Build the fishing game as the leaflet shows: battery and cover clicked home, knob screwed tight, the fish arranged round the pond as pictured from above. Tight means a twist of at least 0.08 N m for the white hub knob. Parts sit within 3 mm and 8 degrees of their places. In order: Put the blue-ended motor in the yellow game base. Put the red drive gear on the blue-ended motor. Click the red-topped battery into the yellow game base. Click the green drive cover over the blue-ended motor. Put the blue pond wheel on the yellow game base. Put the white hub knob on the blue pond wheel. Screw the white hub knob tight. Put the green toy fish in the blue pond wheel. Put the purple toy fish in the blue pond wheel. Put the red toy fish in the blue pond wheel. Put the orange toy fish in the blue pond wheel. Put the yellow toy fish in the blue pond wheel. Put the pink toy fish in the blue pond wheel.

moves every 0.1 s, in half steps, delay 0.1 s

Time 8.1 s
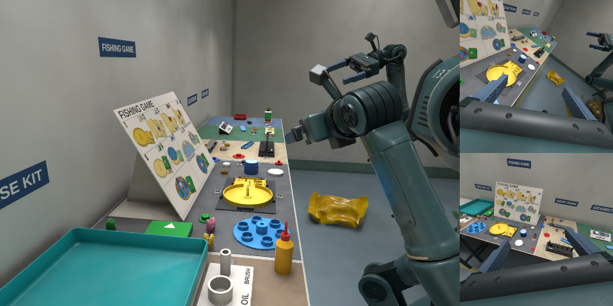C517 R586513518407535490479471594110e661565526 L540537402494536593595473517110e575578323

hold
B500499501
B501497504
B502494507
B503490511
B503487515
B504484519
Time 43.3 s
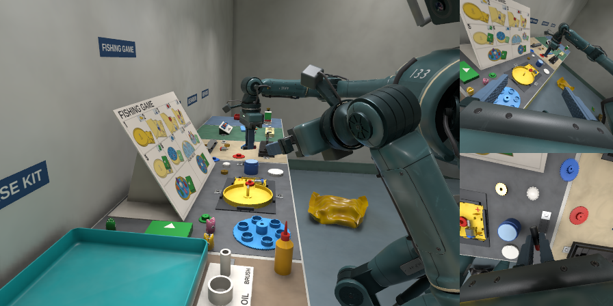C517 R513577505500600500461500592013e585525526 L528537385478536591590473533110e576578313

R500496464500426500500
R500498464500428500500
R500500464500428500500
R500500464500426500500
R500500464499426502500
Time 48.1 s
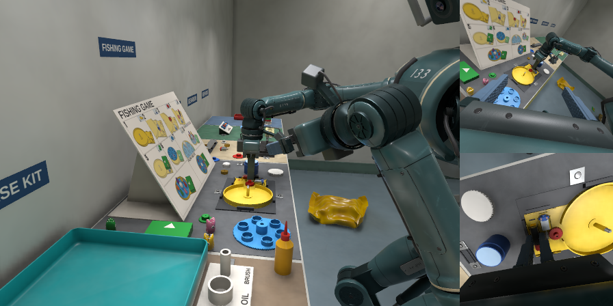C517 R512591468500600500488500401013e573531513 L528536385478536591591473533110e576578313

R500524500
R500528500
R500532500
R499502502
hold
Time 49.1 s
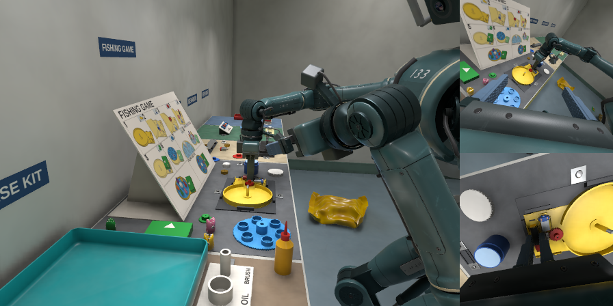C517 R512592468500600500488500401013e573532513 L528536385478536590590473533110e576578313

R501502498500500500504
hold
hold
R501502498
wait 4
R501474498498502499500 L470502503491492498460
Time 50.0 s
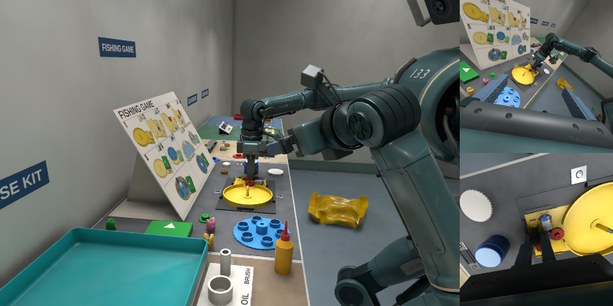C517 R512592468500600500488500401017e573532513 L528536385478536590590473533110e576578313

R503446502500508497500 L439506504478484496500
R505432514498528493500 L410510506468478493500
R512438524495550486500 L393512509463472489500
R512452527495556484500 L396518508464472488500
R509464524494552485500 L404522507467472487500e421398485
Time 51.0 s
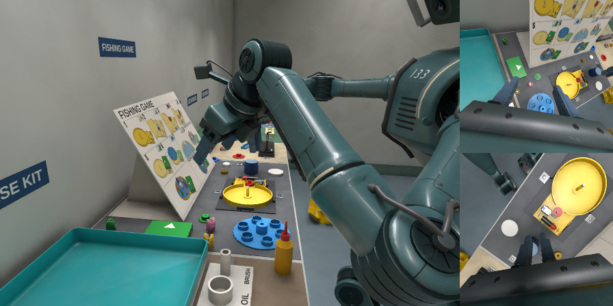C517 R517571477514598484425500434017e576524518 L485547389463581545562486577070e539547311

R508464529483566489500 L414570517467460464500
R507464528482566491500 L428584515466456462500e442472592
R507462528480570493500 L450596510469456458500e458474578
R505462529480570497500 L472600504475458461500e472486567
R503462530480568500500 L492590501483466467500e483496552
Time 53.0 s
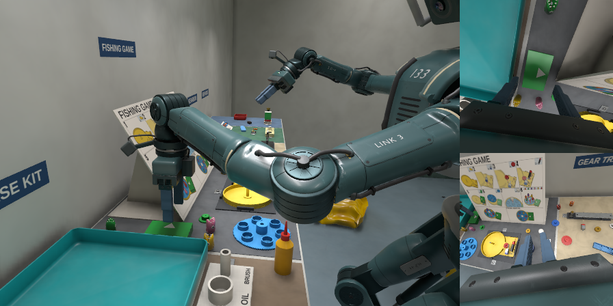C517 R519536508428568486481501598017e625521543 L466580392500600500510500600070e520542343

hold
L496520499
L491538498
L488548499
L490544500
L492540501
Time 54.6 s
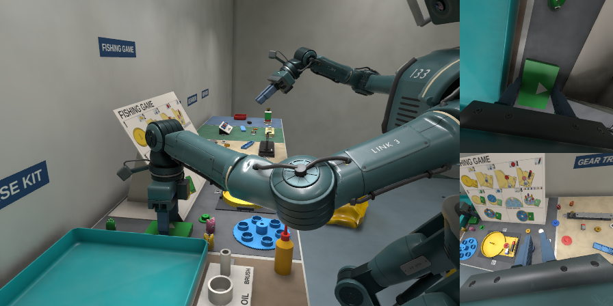C517 R519536508428568486481501598017e625521543 L463593392500600500509500600057e521546345

hold
L503470500500504500500
L508440499500510500500
L528424496500532500500
L552430495500558500500
L563438493499572502500e505464444
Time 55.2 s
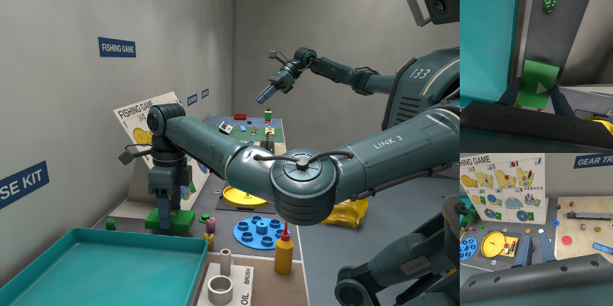C517 R519536508428568486481501598017e625521543 L466584392500600500519500598057e521542342

L562446497498574503500e505456448
L557458508494574508500e505464461
L550466520493574515500
L540476536493572525500
L531482549496570535500
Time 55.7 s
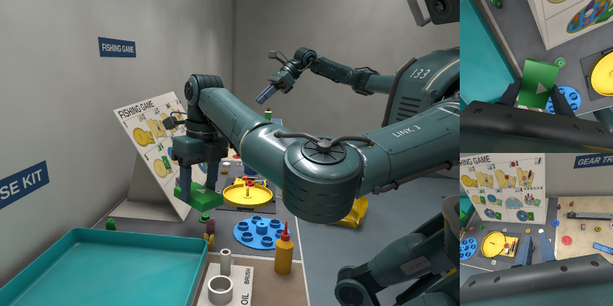C517 R519537508428568486481501598017e625521543 L481571393492600499575507566057e522535331

L522490560500568540500
L518494569501568541500
L520496576502568537500
L524496581501568531500
L527496583497568523500
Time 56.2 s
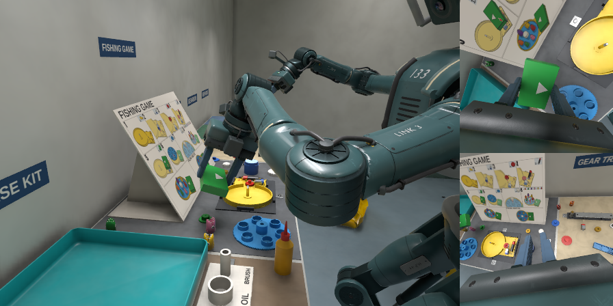C517 R519536508428568486481501598017e625521543 L487568408461591513592537511057e523535330

L530498583493566520500
L531498584487564517500
L532498583483560515500
L532498580483560509500
L533500578482562507500
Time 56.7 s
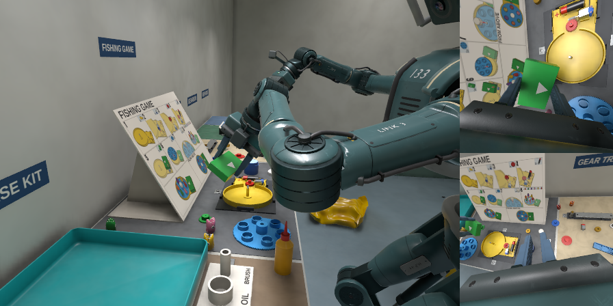C517 R519536508428568486481501598017e625521543 L495567430459586530574551456057e519535340

L536502578479564501500
L537502576476564495500
L537504571471566488500
L536504565467566484500
L535508560459564484500
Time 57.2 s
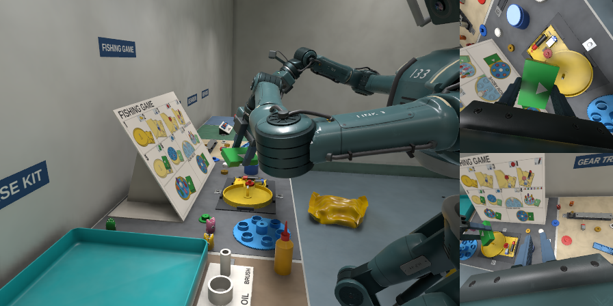C517 R519536508428568486481501598017e625521543 L504568450479593531536537415057e516531359

L533518553458560486500
L528542546461552488500
L519562535470540493500
L508568519482524497500
L501556506493510500500
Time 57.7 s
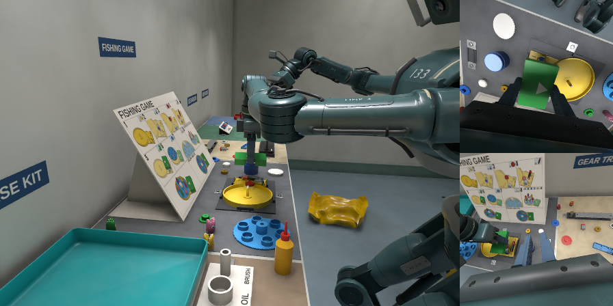C517 R519536508428568486481501598017e625521543 L512576463500600503492503400057e520527387

L500534500
L500512500
hold
hold
L500500500
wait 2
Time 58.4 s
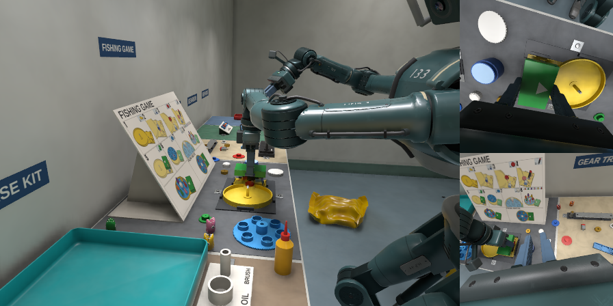C517 R519536508428568486481501598017e625521543 L512583464500600500487500401057e522530389

L500502500
L502506501499500502500
L502510501
L500512500
L498512499
L498510499
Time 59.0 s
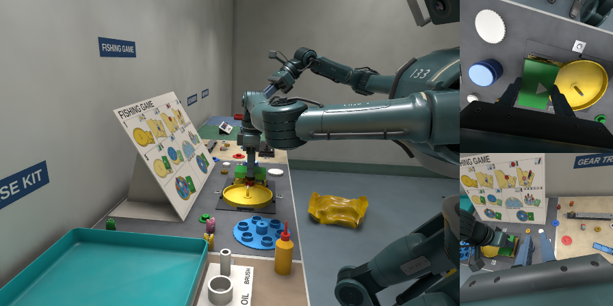C517 R519536508428568486481501598017e625521543 L512586464500600500487500401057e522531390

L500510500
L500510500
L500510500
L500510500502502501500
L502510501
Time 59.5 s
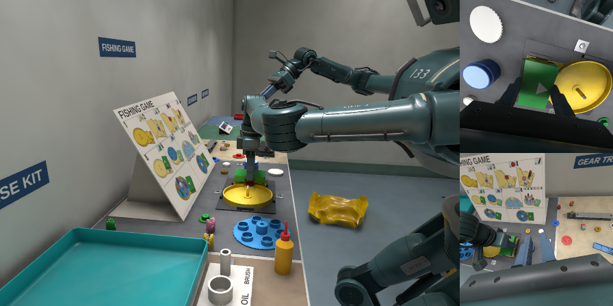C517 R519536508428568486481501598017e625521543 L512588464500600500487500401057e522532390

L500510500500500500500
L500510500
L500512500
L500512500
L500510500
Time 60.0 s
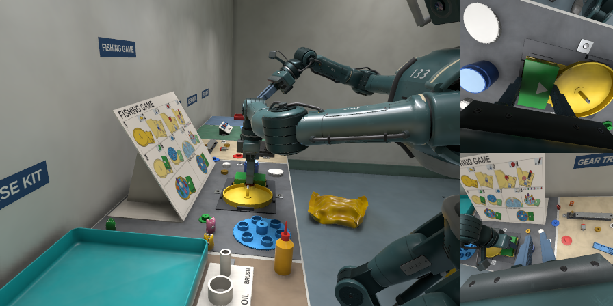C517 R519536508428568486481501598017e625521543 L512591464500600500487500401057e523534390

L500500500
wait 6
L500504500
L500508500
L500512500
L500516500
L500520500
L500524500
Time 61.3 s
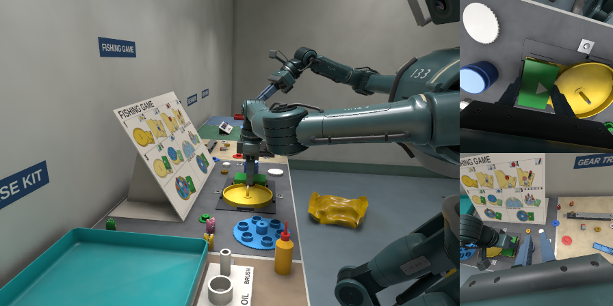C517 R519536508428568486481501598017e625521543 L512591464500600501487501401057e523534389

L500528500
L500532500
L499502502
L500502500
hold
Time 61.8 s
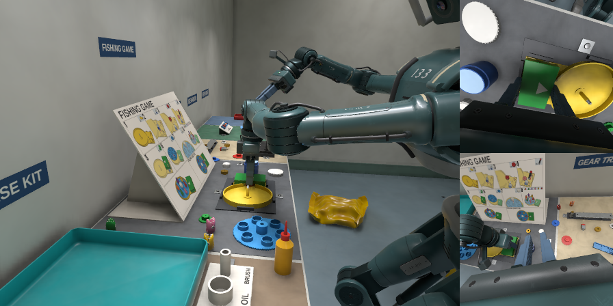C517 R519536508428568486481501598017e625521543 L512591464500600500487500401057e523534390

hold
hold
hold
L500502500500500500510
L501502498498502499509
hold
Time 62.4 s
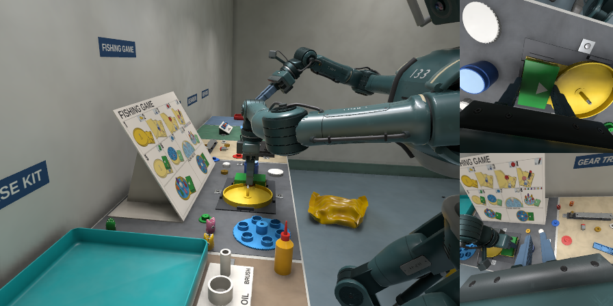C517 R519536508428568486481501598017e625521543 L512591464500600500487500401057e523534389

L500502500500500500500
hold
hold
R500500500500500500521 L500472497500498500500
R500502497 L498444493500492497500
R499512474500496500500 L491428476500472490500
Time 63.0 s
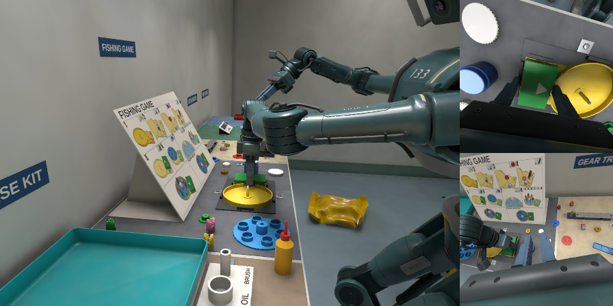C517 R519536508428568486481501598018e625521543 L512590464500600500487500401066e522533389

R500524447500490500500 L482434454502450481500
R498536418500484500500 L475442441504436478500
R498544400500480500500 L476450439505432476500
R499548389500478500500 L475456441508430476500
R500552384500476500500 L472456441511430476500
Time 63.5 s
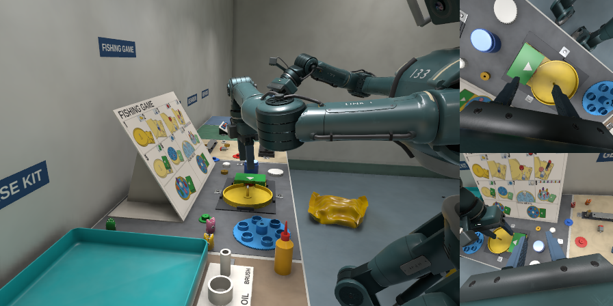C517 R519543493430568479471501596038e620524543 L508574453514599505530501404066e518528377

R499550383499476502500e443522482 L472456441514430478500
R500552384499478502500 L471454443517430481500
R500550384500478500500 L471454443518430483500
R500552384500476500500 L469454446519430485500
R502550386500476500500 L467456444523430487500
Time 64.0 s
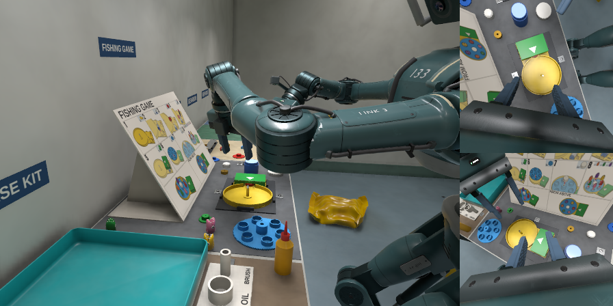C517 R519556463435567464452501588038e605531537 L501561437521593530581501441066e516529354

R502552386499478502500e434534455 L465454443524430491500
R502550386499478502500 L462452441524430495500
R502550386500478500500 L459452441525430497500
R502550386500478500500 L458452440526430499500
R501548390499478502500 L459454441525432504500
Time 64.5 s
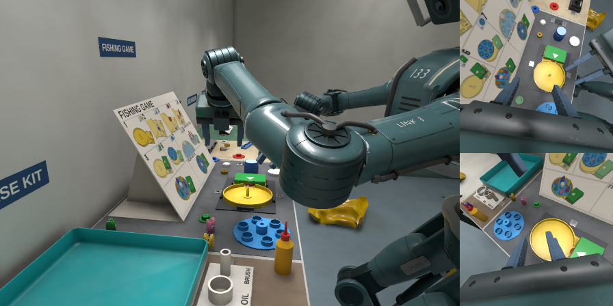C517 R519570433444567452435501576038e587540524 L491549423499583557600500501066e522530328

R502548396499478502500e453530434 L461454442522434507500
R501542403500480500500e456522436 L463458444520440507500
R501534423500484500500e467516447 L470466454515452507500
R501524446500490500500 L478476466511466506500
R499512474 L489488484506482505500
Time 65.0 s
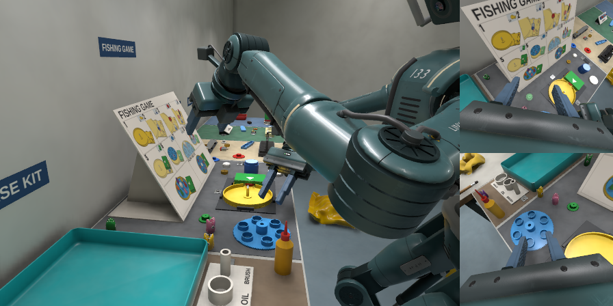C517 R520581406453567442422500563038e575548508 L481538408462570560584500553066e532527312

R502504491500498500500
L500500500
hold
hold
R499500502
hold
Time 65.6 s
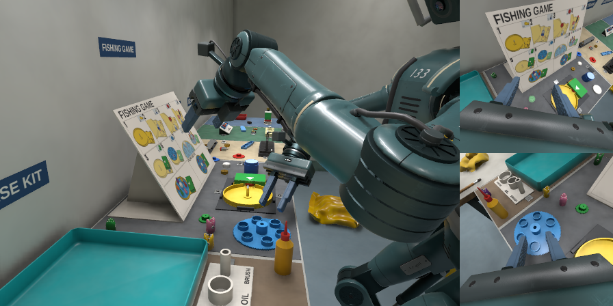C517 R520583403454567441421500561038e574549505 L480537406456568559580500560066e533527310

hold
R491512486
R482522471499500502500
R480528464
R479524469
R481522473
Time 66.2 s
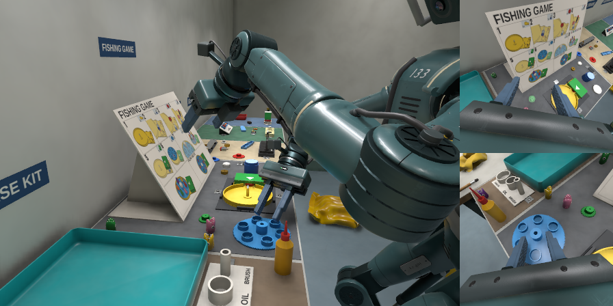C517 R516587398454566441421500561038e572551500 L480537406456568559580500560066e533527310

R483520479
R491512488
hold
R500500500
hold
R500500500500500500477
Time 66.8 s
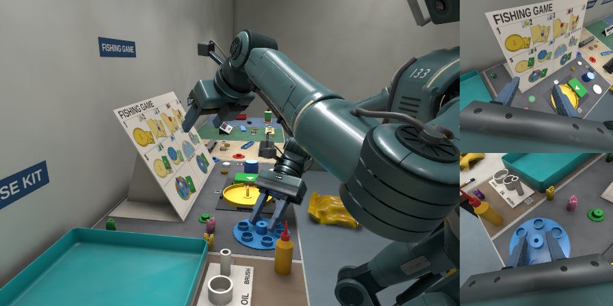C517 R513590394454566441421500561038e571553495 L480537406456568559580500560066e533527310

hold
hold
hold
hold
hold
R499470502
